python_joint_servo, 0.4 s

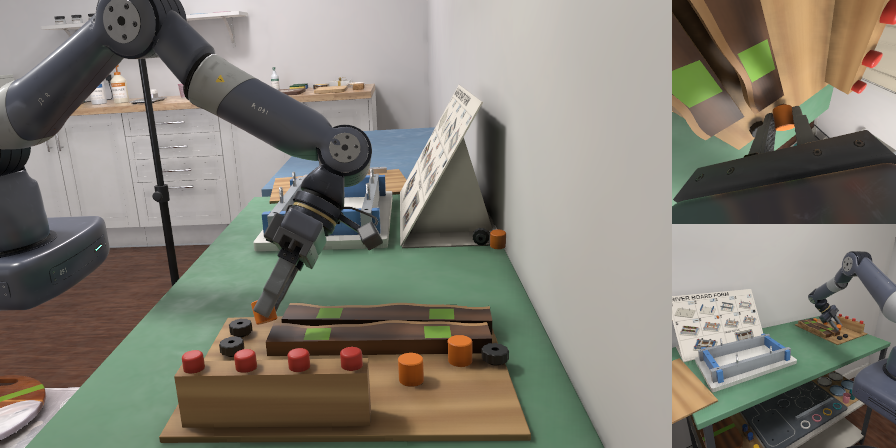R joints 10 68 51 -33 87 1, 555 -212 64, -45 -46 -76, 9 -87 48, 26. Torso joints 509. Base. Camera 736 -913 379, -12 95 -28, 99 10 -7
arm.servo_j([0.181, 1.191, 0.895, -0.567, 1.510, 0.022])
arm.gripper.move(0.026)
torso.move(0.509)
base.move(0.000, 0.000, 0.000)

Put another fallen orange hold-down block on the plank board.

arm.servo_j([0.254, 1.226, 0.829, -0.561, 1.583, -0.340])
arm.gripper.move(0.000)
